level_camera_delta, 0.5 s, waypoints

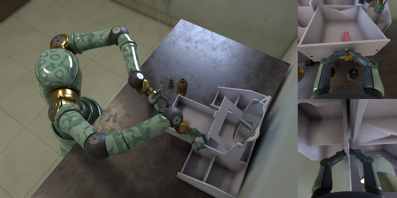R 146 792 241, 65 67 -36, 48 0 88, 0, tips 0 -3 94, 0 5 95. L 26 819 400, 71 43 -55, -61 0 -79, 2, tips 0 8 94, 0 -5 94. Camera 918, -6 87 48, 100 6 0

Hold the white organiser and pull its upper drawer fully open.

R505500495500500499500t500528472i500464455 L494501502500501501498t500474476i500533462
